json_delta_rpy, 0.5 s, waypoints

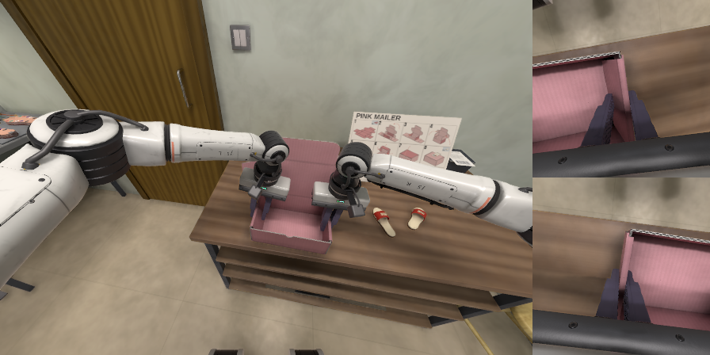R 453 -185 719, 1 0 -100, 19 98 0, 8. L 493 26 729, 3 15 -99, 19 97 15, 25. Base. Head 0 43. Camera 152 0 1206, 73 0 -68, 0 -100 0

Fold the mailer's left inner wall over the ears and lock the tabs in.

{"right": {"position": {"x": -1.1, "y": -1.1, "z": -3.9}, "rotation": {"roll": -0.3, "pitch": 0.5, "yaw": 0.1}, "grip": 0.05}, "left": {"position": {"x": 0.5, "y": 3.0, "z": -0.6}, "rotation": {"roll": -4.2, "pitch": 1.2, "yaw": 0.4}, "grip": 0.15}}
